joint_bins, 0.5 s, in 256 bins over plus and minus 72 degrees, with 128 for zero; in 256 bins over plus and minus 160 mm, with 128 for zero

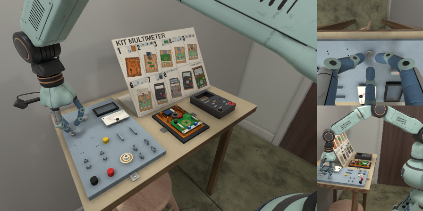R joints -28 55 65 -4 54 53, 549 305 47, 0 0 -100, 92 -39 0, 23, tips 0 -20 147, 17 10 146, -17 10 146. Torso joints 290. Camera 33 255 399, 73 -40 -55, -49 -87 -1

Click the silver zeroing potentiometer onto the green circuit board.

128 129 128 128 127 128 18 128 131 128 125 126 128 131 126 128 128
